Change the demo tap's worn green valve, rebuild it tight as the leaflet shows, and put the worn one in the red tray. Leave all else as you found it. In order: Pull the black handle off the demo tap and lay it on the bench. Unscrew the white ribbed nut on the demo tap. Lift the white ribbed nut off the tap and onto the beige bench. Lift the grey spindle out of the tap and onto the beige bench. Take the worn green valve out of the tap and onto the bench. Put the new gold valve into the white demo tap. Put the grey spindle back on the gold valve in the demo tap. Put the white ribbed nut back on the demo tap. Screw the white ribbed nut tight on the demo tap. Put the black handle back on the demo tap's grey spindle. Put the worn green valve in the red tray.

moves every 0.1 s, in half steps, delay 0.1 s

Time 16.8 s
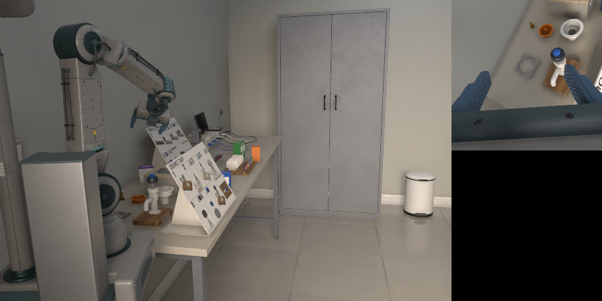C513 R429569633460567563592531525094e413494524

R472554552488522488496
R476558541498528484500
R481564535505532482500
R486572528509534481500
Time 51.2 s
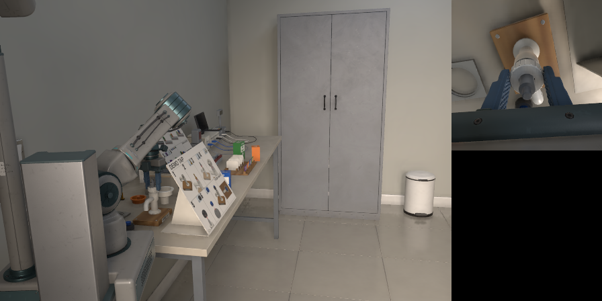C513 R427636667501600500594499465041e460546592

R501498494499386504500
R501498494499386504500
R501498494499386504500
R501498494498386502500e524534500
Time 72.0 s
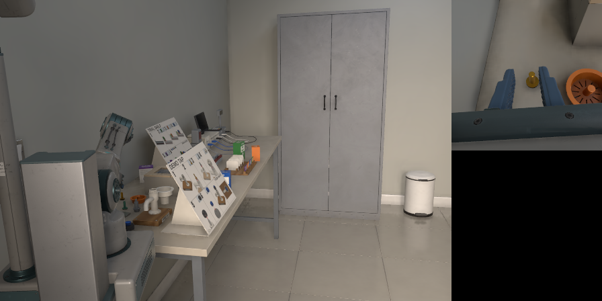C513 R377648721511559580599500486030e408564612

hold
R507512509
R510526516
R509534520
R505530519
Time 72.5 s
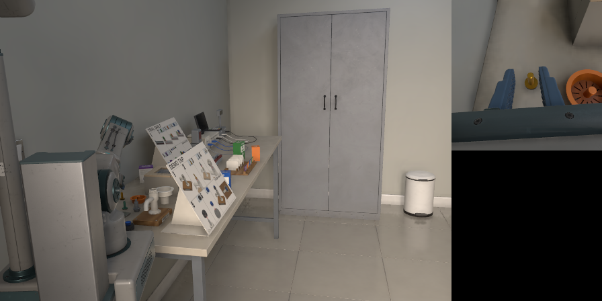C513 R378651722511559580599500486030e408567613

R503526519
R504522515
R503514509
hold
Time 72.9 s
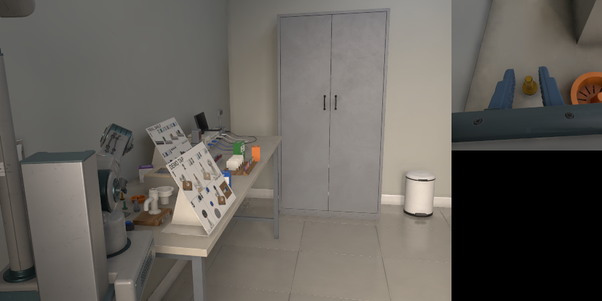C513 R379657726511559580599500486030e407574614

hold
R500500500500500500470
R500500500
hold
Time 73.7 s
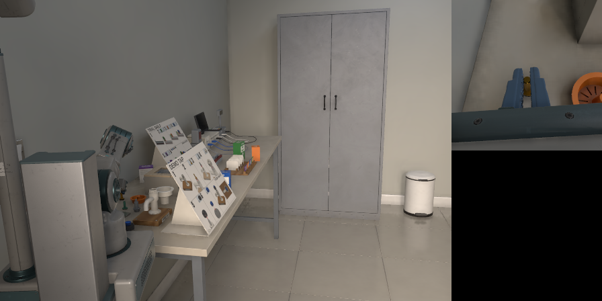C513 R379657726511559580599500486009e406575614

R502458498
R507432491
R515418480500502500500
R528418460500504500500
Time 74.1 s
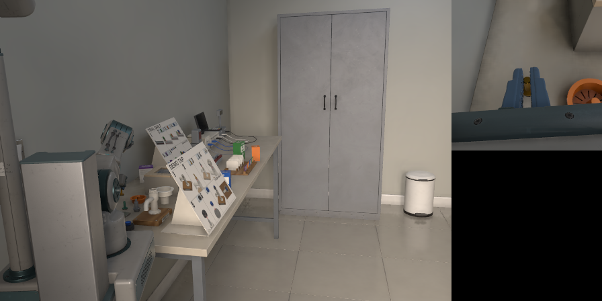C513 R379649726511559580599500486009e408568613

R539430439498508500500
R552450425498510500500
R557466416500510500500
R560478412500510500500
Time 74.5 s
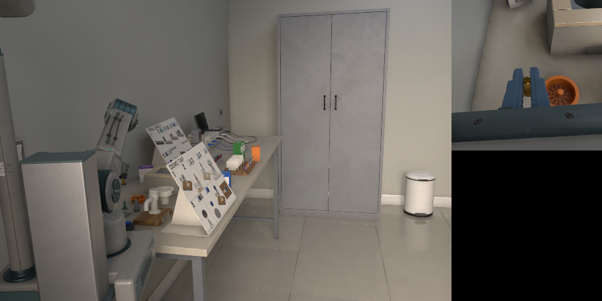C513 R387635714515559580598500481009e415549607

R560482410498510500500
R558482410498510500500
R560482410500510500500
R560484412500510500500
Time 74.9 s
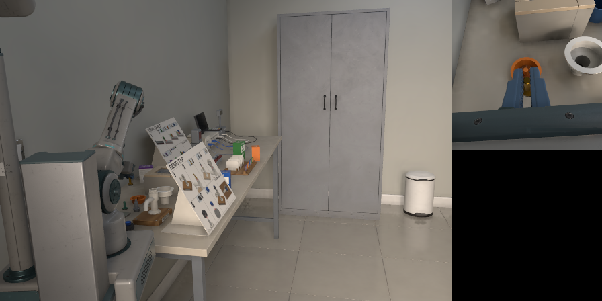C513 R399630695520559578597500475009e423535598

R560484412500510500500
R560482410498510500500
R558482410498510500500
R555482415500510500500
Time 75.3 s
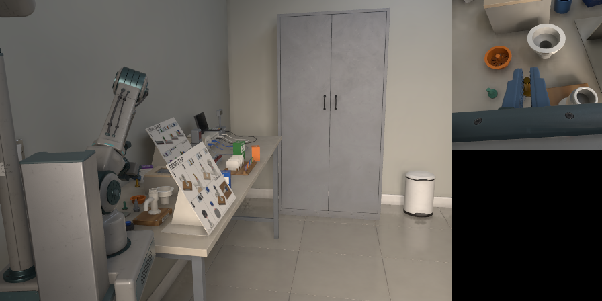C513 R411626676525559577595501469009e429523588

R552486423500510500500
R541492441
R528496460500504498500
R513500480
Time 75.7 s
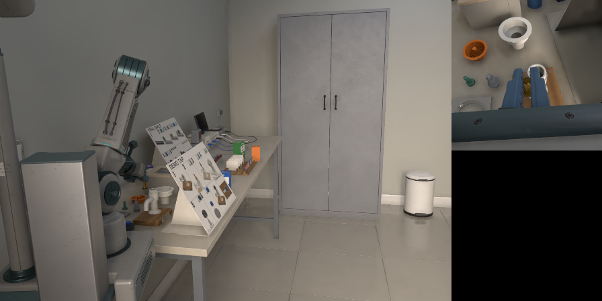C513 R421623660529559575593501463009e432515578

R503500494500502500500
hold
hold
R506502515
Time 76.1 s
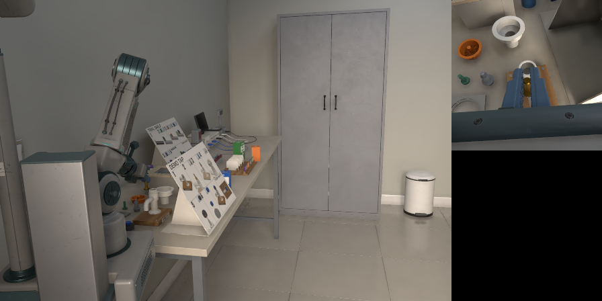C513 R422623657531559575592500462009e432514576

R512502530
R516504539
R516506541
R511508534
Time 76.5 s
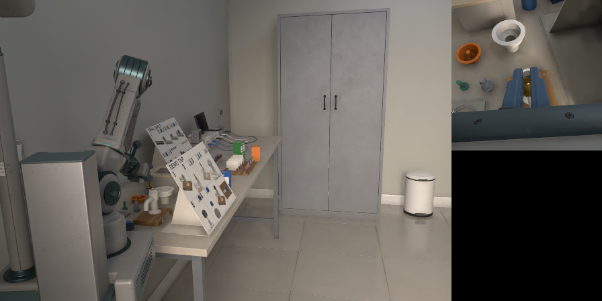C513 R425624662531559575592500462009e433516578

R509510524
R504512511
R501516504
R500518500
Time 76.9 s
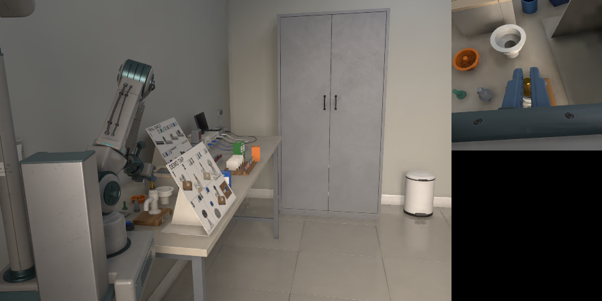C513 R427626668531559575592500462009e435519582

R500520500
R500524498
R500524500
R500520500
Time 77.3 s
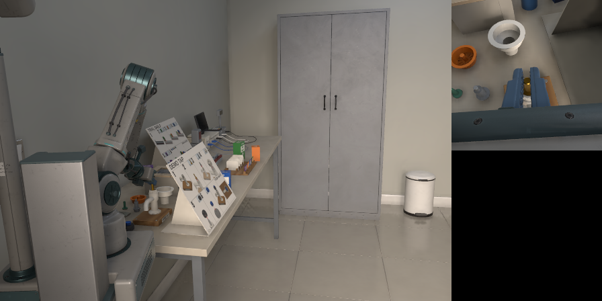C513 R427630668531559575592500462009e436522585

R500514500
hold
hold
R500504500
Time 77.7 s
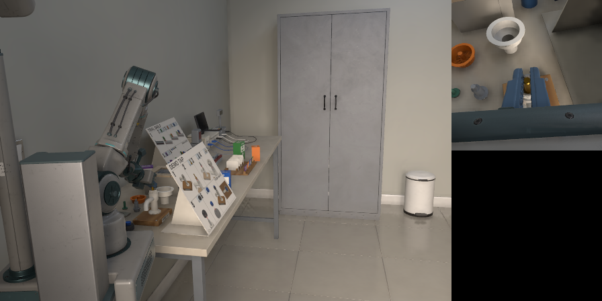C513 R427632668531558576592500462009e436524587

R500502498498500500522
hold
hold
R500500500
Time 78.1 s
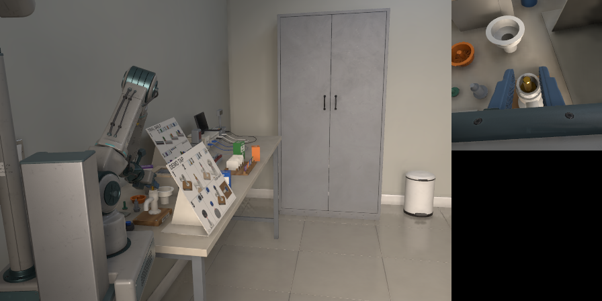C513 R427633668531558575592500462031e436524587

R498498500
R497486495
R491476493
R474474500498504502500
R449484515498508502504
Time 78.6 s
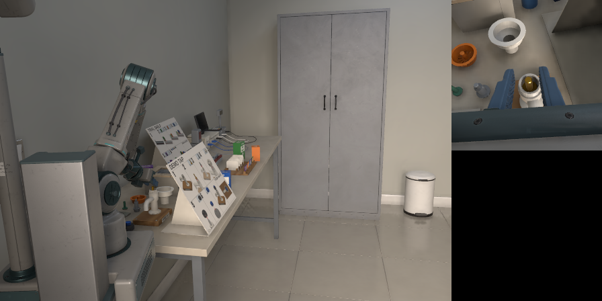C513 R425630667531559575592500462031e435522585

R433506530498510500500
R425528539498510500500
R429542544498512502500
R433548542498512502504
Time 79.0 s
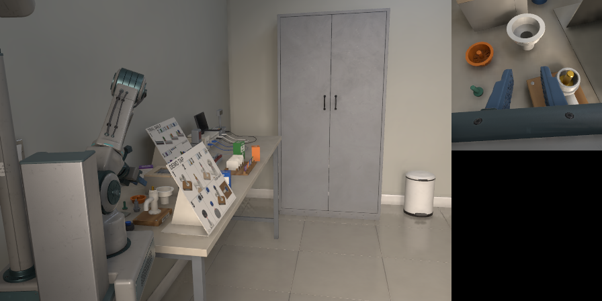C513 R411632674536560571589500455035e426526590

R449558533498512502500
R468564525498510502500
R487556516498508502500
R497538508
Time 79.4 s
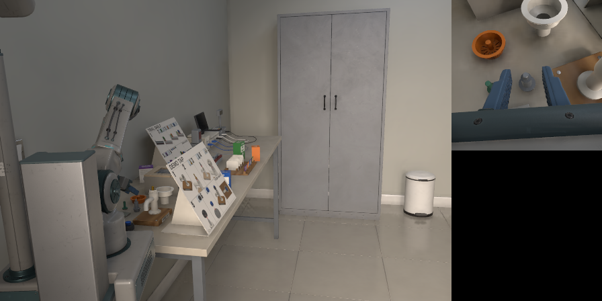C513 R402644681541562567585500448039e418539601

R500518502500502500500
R500506500
hold
hold
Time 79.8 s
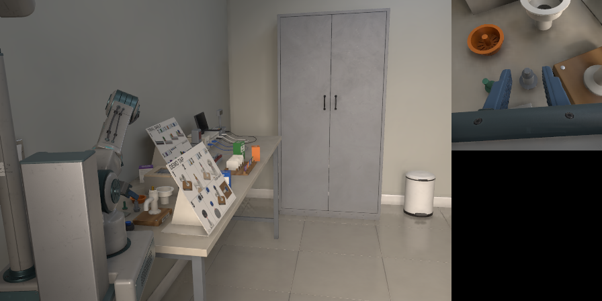C513 R402648681542562566584500446039e417544604

R505514507
R508528513
R509536518
R509534518
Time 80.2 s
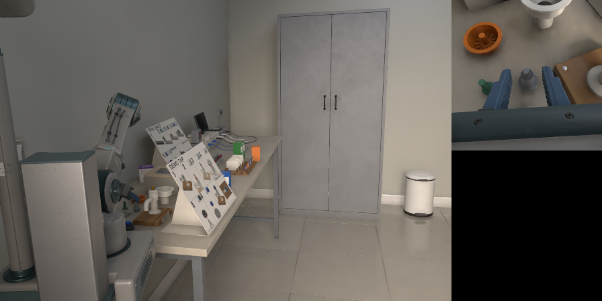C513 R403652683542562566584500446039e417546606

R508530515
R508526511
R505514507
hold
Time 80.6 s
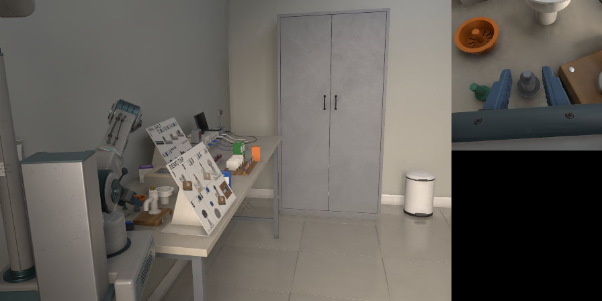C513 R405658686542562566584500446039e417552608

R500500500
R500500500500500500469
hold
hold
hold
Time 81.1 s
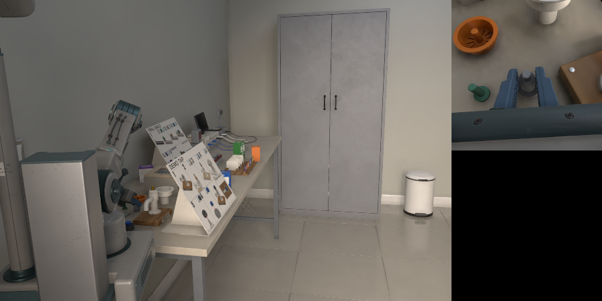C513 R405658686542562566584500446017e417553608

hold
hold
R500478500
R500454498e512468486
R503426492
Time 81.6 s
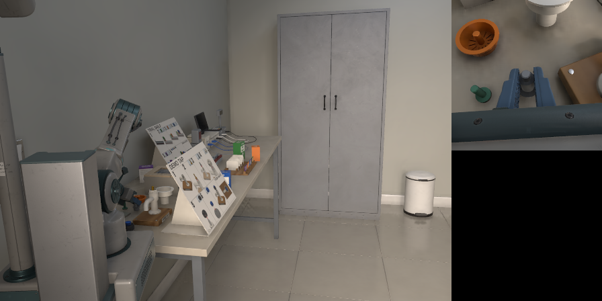C513 R405655686542562566584500446017e417552608

R511408483
R521400469500496500500
R532408450500490500500
R544424434500486500500
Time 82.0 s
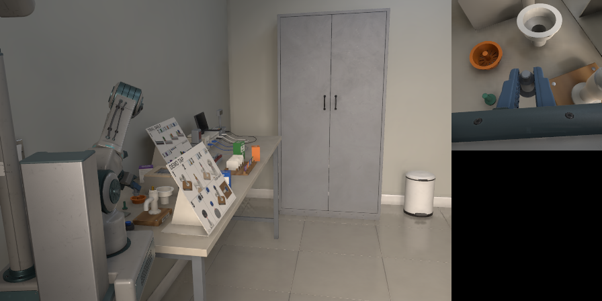C513 R408636681540562567586500448017e421537600

R550438423500486500500
R550448421500486500500
R548456424500486500500
R539472439498490500500
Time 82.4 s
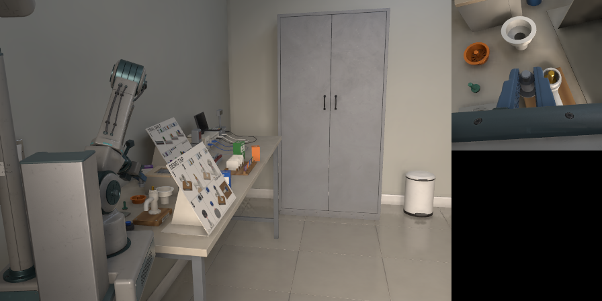C513 R417624665533562571591500458017e428519583

R527486457498494500500
R513496480
hold
hold
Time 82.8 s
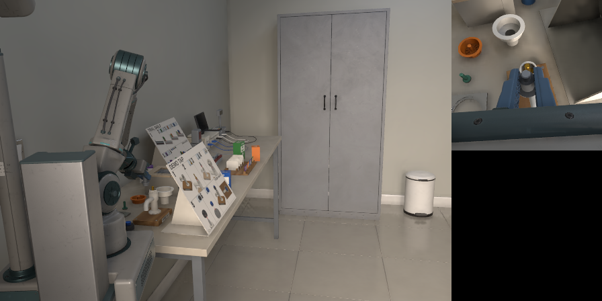C513 R422621657530562572592500462017e431512573

hold
R506502515
R512502530
R516506541
R518506543
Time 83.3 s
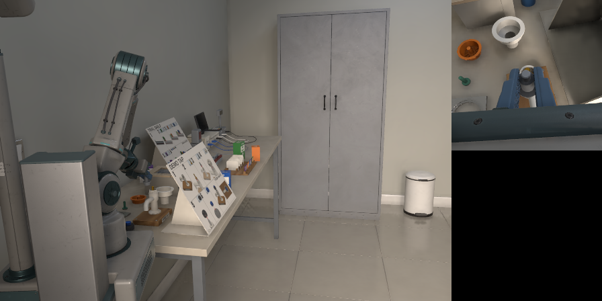C513 R424621660530562572592500462017e432513575

R515508537
R511510524
R504512511
R501514504
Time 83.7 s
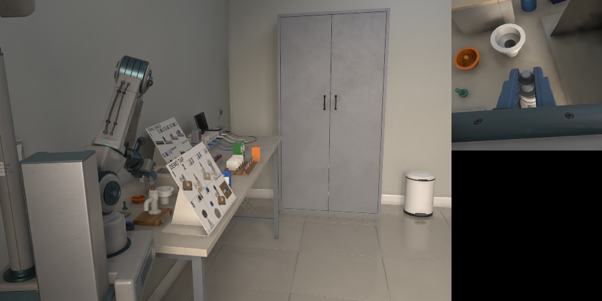C513 R427623668530562572592500462017e434516579

R500518500
R500522500
R500528500
R500530500
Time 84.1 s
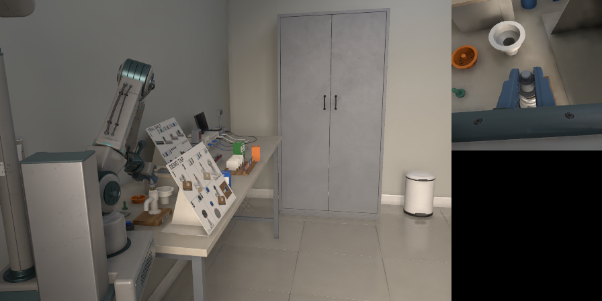C513 R427627668530562572592500462017e435519582

R500526500
R500518500
R500508500
hold
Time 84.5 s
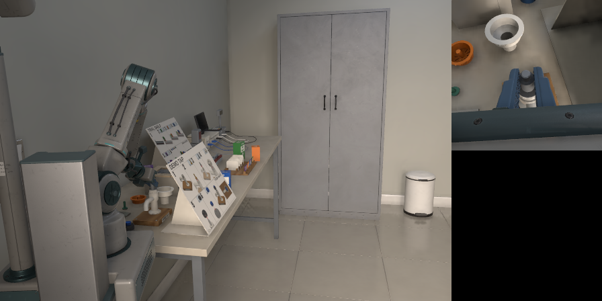C513 R427632668530562572592500461017e436523585

hold
R500500500500500500500
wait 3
R500500500500500500521
hold
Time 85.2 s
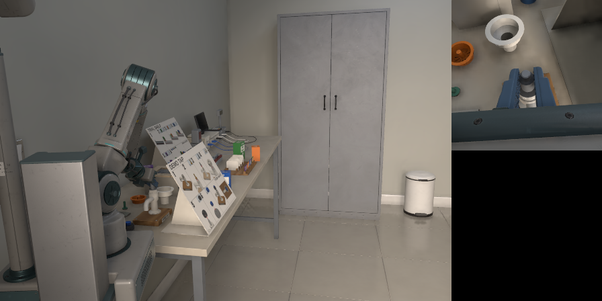C513 R427632668530562573592500461017e436523585

hold
hold
R500494500
R497476495
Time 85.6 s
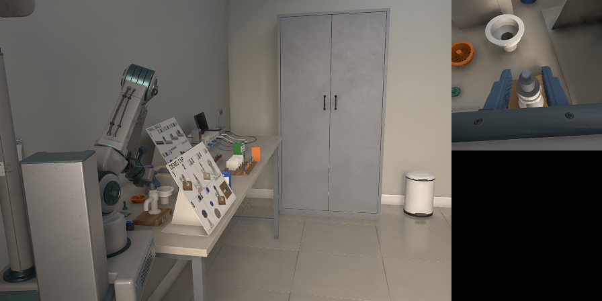C513 R427632668530562573592500461038e436523585

R492458489498498502500
R487444482
R476450474493500503504
R454482467481500507500
